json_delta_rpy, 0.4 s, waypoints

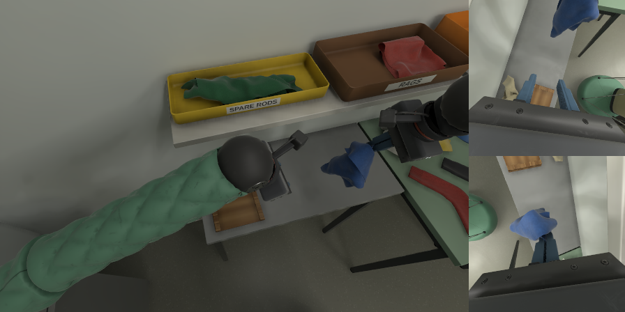R 632 -153 315, 30 13 -95, 95 -2 30, 2. L 626 67 278, 23 -48 -84, -97 -12 -20, 42. Base. Camera 416 211 748, 52 -9 -85, -21 -98 -3

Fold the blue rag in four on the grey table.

{"right": {"position": {"x": 1.3, "y": 2.5, "z": 21.5}, "rotation": {"roll": -3.2, "pitch": -1.2, "yaw": 0.0}, "grip": 0.00}, "left": {"position": {"x": 0.8, "y": 0.7, "z": -23.5}, "rotation": {"roll": -10.7, "pitch": 1.2, "yaw": -1.3}, "grip": 0.43}, "base": {"forward": -0.1, "left": 0.0, "turn_left": 0.0}}
